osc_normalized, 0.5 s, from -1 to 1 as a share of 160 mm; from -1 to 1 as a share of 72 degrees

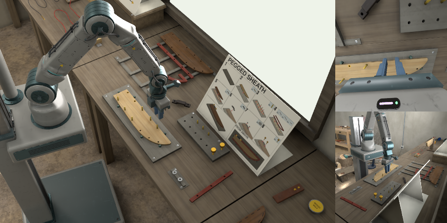R 488 -95 867, -1 0 -100, 22 -98 0, 22. Base. Camera 128 -1191 2190, 23 62 -75, 94 -35 -1

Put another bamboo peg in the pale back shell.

[0.652, -0.281, 0.001, 0.000, 0.000, 0.000, 0.60, 0.000, 0.000, 0.000]
